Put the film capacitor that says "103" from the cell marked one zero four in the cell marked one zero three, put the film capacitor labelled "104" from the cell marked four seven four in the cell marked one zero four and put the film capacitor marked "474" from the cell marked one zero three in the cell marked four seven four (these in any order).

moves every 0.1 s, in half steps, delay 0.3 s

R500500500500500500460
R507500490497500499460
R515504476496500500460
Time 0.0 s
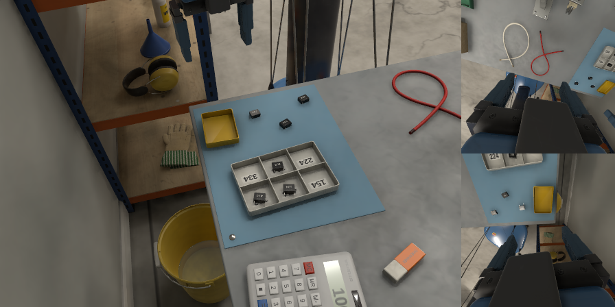C549 R486598394500600500406500467094e512562465 L590573390500600500406500466094e608538464

R526508456493502499500
R537512436489504496460
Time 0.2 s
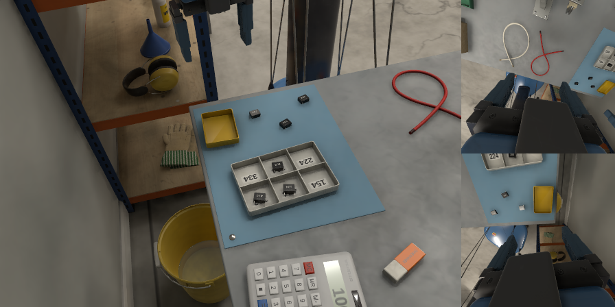C549 R487598392500600499406500467093e512562465 L590573390500600500406500466094e608538464

R546514425487504495460
R547516423487502495467
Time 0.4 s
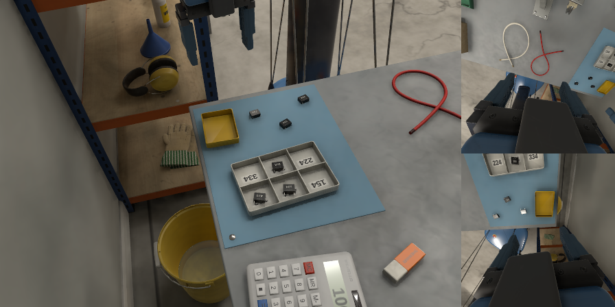C549 R490599386501600496405500468064e513561463 L590573390500600500406500466094e608538464

R545516423487502495500
R545518423487504495500
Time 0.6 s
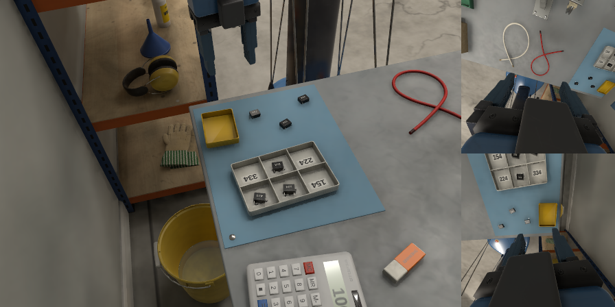C549 R495601378503600491405500469037e513560460 L590573390500600500406500466094e608538464

R546524425486504498500
R545528428486502498500
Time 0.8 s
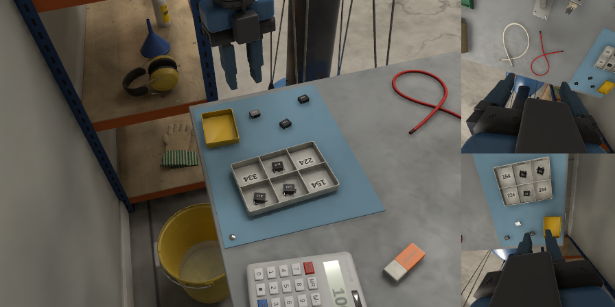C549 R500603369504599487405500470024e514558455 L590573390500600500406500466094e608538464

R534528443488502497500
R520526465492502497500
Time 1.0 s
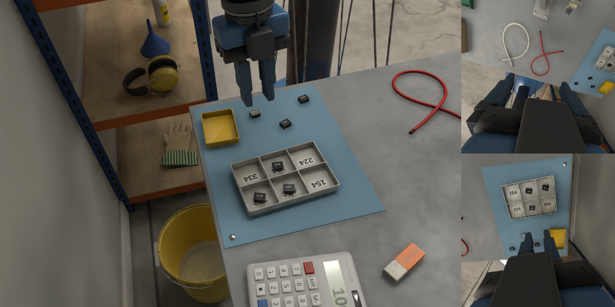C549 R505606361505598482404500471024e515556451 L590573390500600500406500466094e608538464

R509520485495502498500
hold
